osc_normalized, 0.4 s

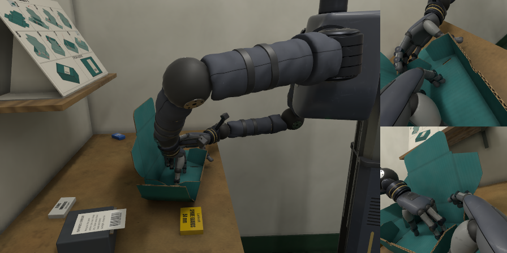R 473 1 62, -6 92 -39, 90 21 37, 96, tips 12 -35 107, 21 119 115, 4 123 114, -10 121 112, -28 115 94. L 482 90 15, 2 -2 -100, -17 99 -2, 92, tips 13 9 123, 24 -98 125, 6 -97 124, -10 -41 65, -22 -40 58. Base. Camera 174 928 487, 29 -91 -31, -96 -29 -4

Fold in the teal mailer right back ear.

[0.039, -0.007, 0.020, 0.000, 0.000, 0.000, -1.00, 0.000, 0.000, 0.000, 0.000, 0.000, 0.000, 0.000, 0.000, 0.000, 0.000, 0.000, 0.000, 0.000, 0.000, 0.000, 0.000, 0.000, 0.000, 0.000, 0.000, 0.000, -0.61, 0.000, 0.000, 0.000, 0.000, 0.000, 0.000, 0.000, 0.000, 0.000, 0.000, 0.000, 0.000, 0.000, 0.000, 0.000, 0.000, 0.000, 0.000]
